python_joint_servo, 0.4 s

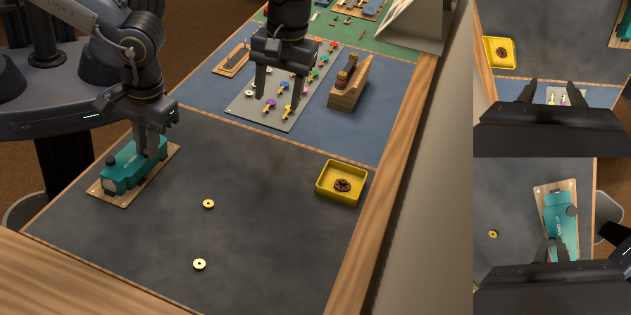R joints -37 55 9 79 -25 64 111, 430 125 55, 0 0 -100, -80 -59 0, 16. L joints 16 18 2 90 -22 69 -54, 450 373 132, 0 0 -100, -74 -67 0, 60. Torso joints 476. Base. Camera 1118 -32 643, -68 34 -65, 39 92 7
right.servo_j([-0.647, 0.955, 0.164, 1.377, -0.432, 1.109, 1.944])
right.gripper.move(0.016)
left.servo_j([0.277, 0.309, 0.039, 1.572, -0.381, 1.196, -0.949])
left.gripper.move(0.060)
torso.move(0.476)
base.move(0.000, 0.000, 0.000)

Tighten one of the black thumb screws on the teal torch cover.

right.servo_j([-0.664, 0.950, 0.137, 1.382, -0.412, 1.097, 2.043])
right.gripper.move(0.009)
